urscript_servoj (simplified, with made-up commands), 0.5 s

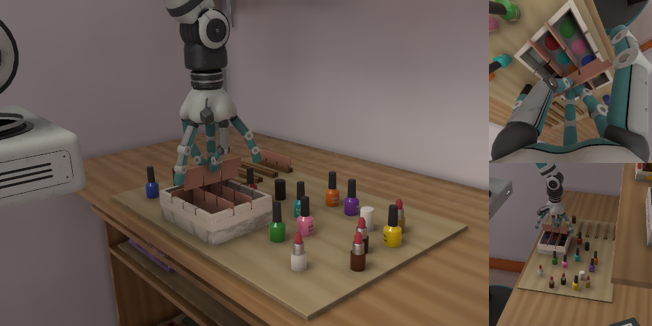R joints -4 17 130 4 32 -91, 451 40 987, 0 4 -100, -3 100 4, 2, tips 0 -8 146, 90 -29 145, 6 8 147, -6 7 148, -89 -29 145. Torso joints 766. Base. Camera -30 -738 1270, 56 78 -30, 80 -60 -5
servoj([-0.0743, 0.2981, 2.2770, 0.0760, 0.5635, -1.5955])
rq_move(252)
set_thumb([0.000, -0.008, 0.146])
set_index([0.090, -0.029, 0.145])
set_middle([0.006, 0.008, 0.147])
set_ring([-0.006, 0.007, 0.148])
set_little([-0.089, -0.029, 0.145])
set_torso([0.766])
set_base([0.000, 0.000, 0.0000])

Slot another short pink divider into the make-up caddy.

servoj([-0.0716, 0.3103, 2.2809, 0.0799, 0.5408, -1.6117])
rq_move(255)
set_thumb([0.000, -0.003, 0.143])
set_index([0.089, -0.029, 0.145])
set_middle([0.001, 0.002, 0.143])
set_ring([-0.002, 0.001, 0.144])
set_little([-0.090, -0.029, 0.145])
set_base([0.000, 0.000, -0.0001])
